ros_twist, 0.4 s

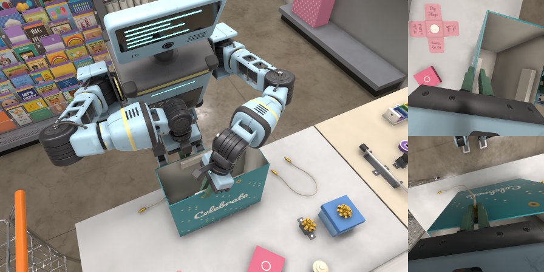R 403 -59 260, 1 0 -100, 0 100 0, 10. L 553 -51 266, -1 -39 -92, -100 1 0, 13. Base. Camera 918 -173 1043, -57 21 -79, 41 91 -5

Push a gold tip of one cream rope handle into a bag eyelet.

right_twist: {linear: {x: 0.000, y: 0.000, z: 0.000}, angular: {x: 0.00, y: 0.00, z: 0.00}}
right_gripper: {position: 0.000}
left_twist: {linear: {x: 0.000, y: 0.000, z: 0.000}, angular: {x: 0.00, y: 0.00, z: 0.00}}
left_gripper: {position: 0.000}
cmd_vel: {linear: {x: 0.000, y: 0.000}, angular: {z: 0.000}}
